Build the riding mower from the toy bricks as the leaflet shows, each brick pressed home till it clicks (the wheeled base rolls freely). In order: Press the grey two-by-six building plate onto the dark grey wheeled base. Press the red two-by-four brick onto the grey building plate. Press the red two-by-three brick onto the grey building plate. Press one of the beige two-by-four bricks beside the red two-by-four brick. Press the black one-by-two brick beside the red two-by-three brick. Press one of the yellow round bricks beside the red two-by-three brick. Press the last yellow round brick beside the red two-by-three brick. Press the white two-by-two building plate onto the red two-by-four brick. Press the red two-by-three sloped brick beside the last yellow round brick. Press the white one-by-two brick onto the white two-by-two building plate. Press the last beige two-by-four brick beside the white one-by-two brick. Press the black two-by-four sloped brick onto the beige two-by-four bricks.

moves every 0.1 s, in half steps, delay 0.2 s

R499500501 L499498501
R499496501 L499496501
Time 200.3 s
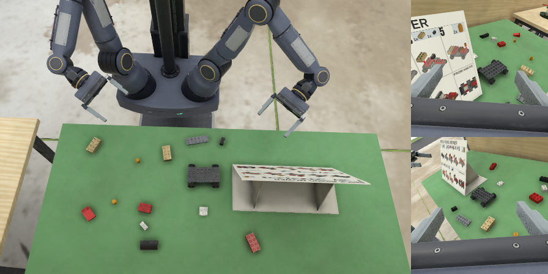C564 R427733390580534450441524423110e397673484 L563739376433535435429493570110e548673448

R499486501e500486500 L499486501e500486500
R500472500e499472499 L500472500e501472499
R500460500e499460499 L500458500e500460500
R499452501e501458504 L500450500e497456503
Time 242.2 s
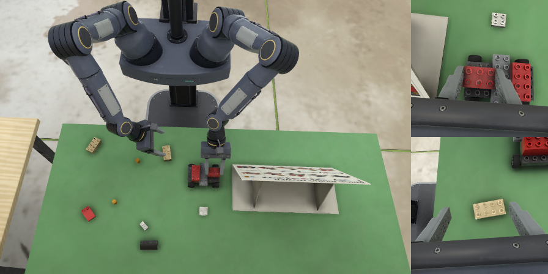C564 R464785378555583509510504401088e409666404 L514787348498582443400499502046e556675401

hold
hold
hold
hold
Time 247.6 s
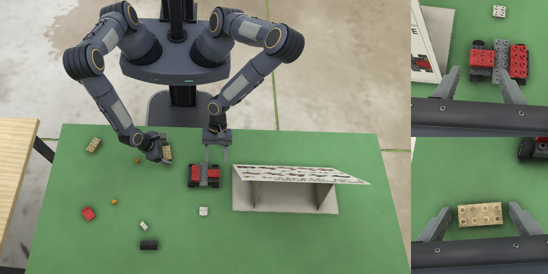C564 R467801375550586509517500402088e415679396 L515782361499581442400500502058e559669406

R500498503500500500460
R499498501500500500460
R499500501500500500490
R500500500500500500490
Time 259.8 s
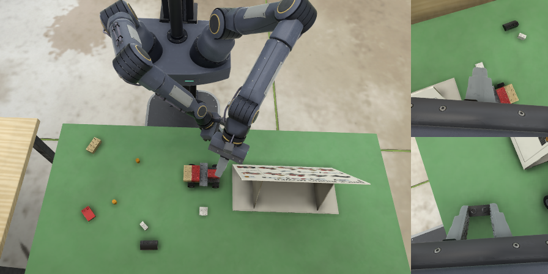C564 R524794388549586485471500404030e449682398 L514733328474581448410500544000e565656422

R462458429500484500500
R456470413500482500500
R453482410500480500500
R454490412500482500500
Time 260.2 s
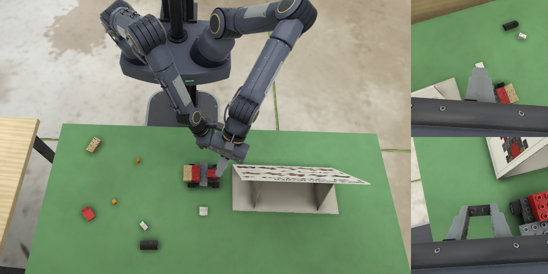C564 R518784374551585491482500402030e460667411 L514733328474581448410500544000e565656422

R454494412500482500500
R462504429499486501500
R472518449499492501500
R484520471499496499500
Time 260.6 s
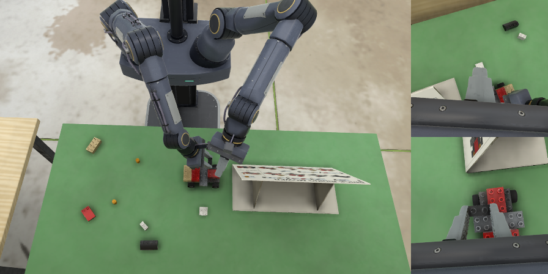C564 R509782356551586498496500400030e458673406 L514733328474581448410500544000e565656422

R492510488
hold
hold
hold
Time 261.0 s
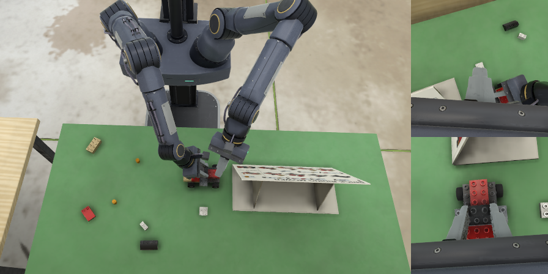C564 R506785350552586499499500400030e456679402 L514733328474581448410500544000e565656422

R499502501
R496504501
R496508501
R497512503
R500514503
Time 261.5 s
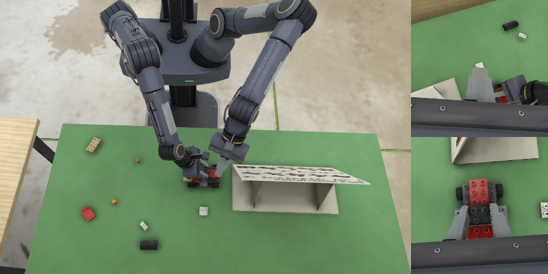C564 R506786350552586499499500400030e456680402 L514733328474581448410500544000e565656422

R501514501
R501510501
hold
R499500501
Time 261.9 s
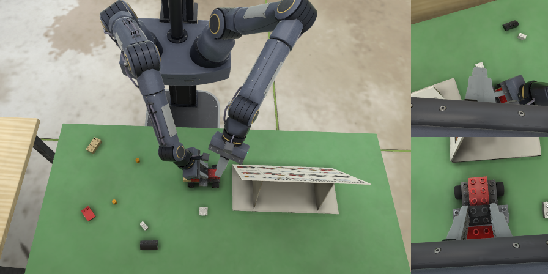C564 R506789350552586499499500400030e456682401 L514733328474581448410500544000e565656422

hold
R499502501
R499502501
R497502503
